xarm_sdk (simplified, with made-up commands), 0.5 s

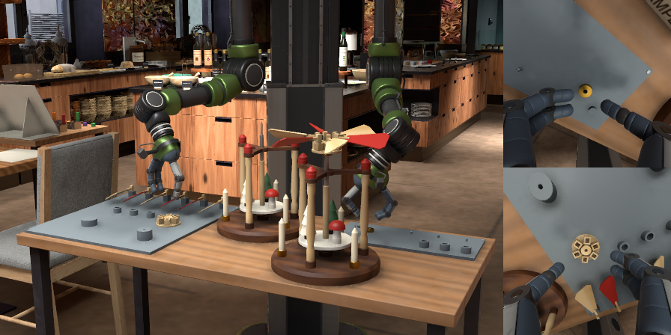R 321 -415 98, -4 -2 -100, -73 -68 5, 67, tips 0 -43 145, 12 42 146, -12 42 146. L 410 127 35, 0 -3 -100, 2 -100 3, 34, tips 0 26 129, 12 -25 130, -12 -25 131. Base. Camera 2119 -200 539, -98 1 -21, 1 100 -1
right.set_servo_cartesian([320.9, -414.9, 97.5, 177.3, 0.7, -47.3])
right.set_gripper_position(453)
right.move_thumb(0.0, -42.6, 145.3)
right.move_index(11.5, 41.6, 146.5)
right.move_middle(-11.5, 41.8, 146.3)
left.set_servo_cartesian([410.3, 126.5, 35.1, 178.5, -0.2, 1.2])
left.set_gripper_position(230)
left.move_thumb(0.0, 26.1, 129.4)
left.move_index(11.5, -25.0, 130.4)
left.move_middle(-11.5, -25.1, 130.6)
base.move(0.0, 0.0, 0.0)

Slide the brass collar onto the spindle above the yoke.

right.set_servo_cartesian([317.8, -417.6, 92.5, 177.0, 0.2, -47.9])
right.move_thumb(0.0, -42.6, 145.0)
right.move_index(11.5, 41.6, 146.2)
right.move_middle(-11.5, 41.9, 146.3)
left.set_servo_cartesian([410.2, 127.0, 34.3, 178.4, -0.2, 1.2])
left.set_gripper_position(234)
left.move_thumb(0.0, 26.5, 129.5)
left.move_index(11.5, -25.6, 130.6)
left.move_middle(-11.5, -25.7, 130.9)
base.move(0.0, 0.1, 0.0)
